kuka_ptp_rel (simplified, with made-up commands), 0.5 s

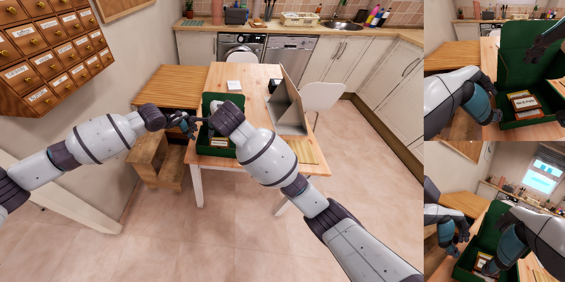R joints 61 19 -45 116 4 -85 57, 732 41 955, 28 18 -94, 96 -6 27, 100, tips 21 -2 153, 30 118 155, 6 118 154. L joints 71 50 -60 105 49 -49 66, 757 139 862, -1 -50 -86, -100 -6 5, 40, tips 21 -28 153, 29 -88 154, 5 -89 154. Torso joints 467. Base. Head 4 48. Camera 202 6 1425, 67 5 -74, 7 -100 0

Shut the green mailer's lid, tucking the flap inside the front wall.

R: PTP_REL {A1 12.31, A2 -3.92, A3 0.68, A4 -3.88, A5 1.72, A6 -10.98, A7 -5.72}
L: PTP_REL {A1 -0.91, A2 -1.66, A3 -0.47, A4 -0.63, A5 -2.36, A6 0.22, A7 1.20}
L: GRIP(40.0)
